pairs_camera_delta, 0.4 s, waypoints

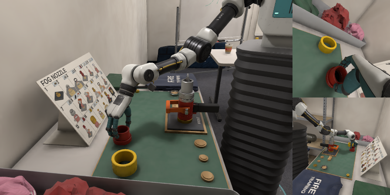R -95 126 761, 2 91 42, -59 35 -73, 53, tips 15 12 124, 24 80 125, 6 80 125, -10 43 56, -22 42 51. Base. Camera 490, -2 -91 -42

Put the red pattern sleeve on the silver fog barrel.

position x=+11 y=-58 z=-22 rotation rx=-0.1 ry=-10.7 rz=-4.9 grip=-14 thumb thumb_x=+1 thumb_y=+22 thumb_z=-3 index index_x=-1 index_y=-12 index_z=-2 middle middle_x=+0 middle_y=-11 middle_z=-2 ring ring_x=+0 ring_y=+1 ring_z=+0 little little_x=+0 little_y=+0 little_z=+0
